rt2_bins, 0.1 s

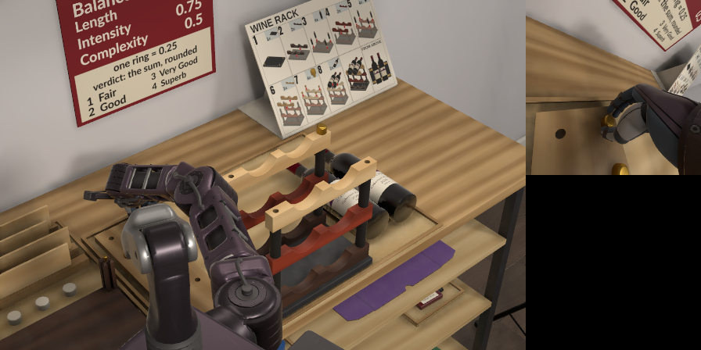R 624 -450 43, 0 0 -100, 54 -84 0, 24, tips 13 21 104, 20 58 105, 5 58 105, -8 34 56, -18 33 50. Base. Camera -450 449 1209, 50 -62 -61, -78 -62 -1

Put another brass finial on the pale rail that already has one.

0 128 128 128 128 128 128 201 128 128 128 128 127 128 128 127 128 128 128 128 128 128 128 128 128 128
